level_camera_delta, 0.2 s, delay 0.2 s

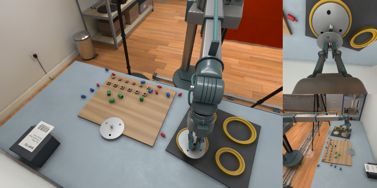R 149 555 240, -4 97 -25, 99 0 -15, 10. Base. Camera 633, -5 75 66, 100 7 0

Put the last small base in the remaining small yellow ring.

R597502471500504499490 B500500500
